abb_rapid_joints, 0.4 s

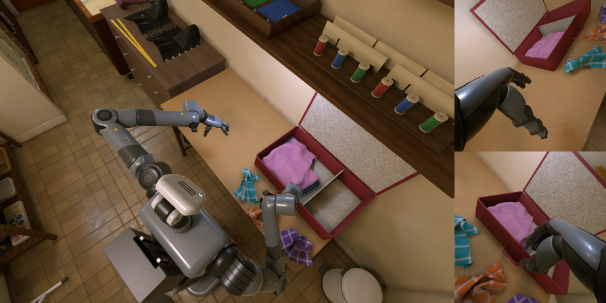R joints 13 30 -18 144 21 -107 34, 453 -172 239, 1 0 -100, 99 12 1, 30, tips 17 24 124, 26 70 125, 6 70 125, -13 40 66. L joints 118 115 -131 133 97 -35 -4, 468 309 215, -1 -3 -100, -81 59 -1, 96, tips 17 13 122, 29 -106 123, 6 -107 125, -13 -40 67. Torso joints 659. Base. Camera 53 -189 1218, 33 33 -88, 71 -71 0
T_ROB_R: MoveAbsJ [13.0,29.9,-17.8,143.8,20.5,-107.4,34.4], vmax, fine, tool0;
T_ROB_R: g_MoveTo 30.1;
T_ROB_R: Set_thumb [16.8,23.5,123.8];
T_ROB_R: Set_index [25.6,70.1,124.5];
T_ROB_R: Set_middle [5.6,70.2,124.8];
T_ROB_R: Set_ring [-13.1,40.4,66.3];
T_ROB_L: MoveAbsJ [117.8,114.6,-131.2,133.1,97.0,-35.2,-4.0], vmax, fine, tool0;
T_ROB_L: g_MoveTo 96.0;
T_ROB_L: Set_thumb [16.9,12.9,121.8];
T_ROB_L: Set_index [29.1,-106.1,123.4];
T_ROB_L: Set_middle [5.6,-107.0,124.9];
T_ROB_L: Set_ring [-13.1,-40.2,66.9];
Set_torso [658.8];
Set_base [0.0,0.0,0.0];

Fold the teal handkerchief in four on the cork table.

T_ROB_R: MoveAbsJ [12.8,30.0,-17.9,144.2,20.4,-107.6,34.5], vmax, fine, tool0;
T_ROB_R: g_MoveTo 29.8;
T_ROB_R: Set_thumb [16.8,23.6,123.8];
T_ROB_R: Set_index [25.9,70.8,124.4];
T_ROB_R: Set_middle [5.6,70.0,124.9];
T_ROB_R: Set_ring [-13.5,40.7,65.6];
T_ROB_L: MoveAbsJ [117.9,114.9,-131.1,133.4,96.7,-35.4,-3.7], vmax, fine, tool0;
T_ROB_L: Set_thumb [16.7,13.0,121.7];
T_ROB_L: Set_index [29.2,-106.4,122.9];
T_ROB_L: Set_middle [5.6,-106.8,125.0];
T_ROB_L: Set_ring [-13.0,-40.1,67.1];
Set_base [-15.3,-0.1,0.8];
